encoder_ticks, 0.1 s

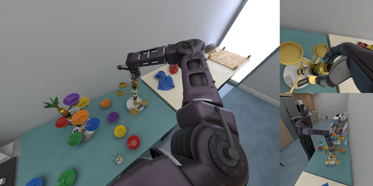R joints 105 52 -122 91 74 -66 87, 546 -301 308, -16 15 -97, 72 -66 -23, 41, tips 13 13 105, 20 66 105, 5 66 105, -8 33 53, -18 32 48. Torso joints 782. Base. Head -36 49. Camera 115 -48 759, 53 -38 -76, -58 -81 0
3239,2635,658,3081,2885,1294,3043,41,13,13,105,20,66,105,5,66,105,-8,33,53,-18,32,48,782,0,0,2048,1644,2609

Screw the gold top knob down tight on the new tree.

3230,2671,674,3082,2904,1384,2784,41,14,13,105,20,66,105,5,67,105,-8,33,54,-18,33,49,782,0,0,2048,1645,2609
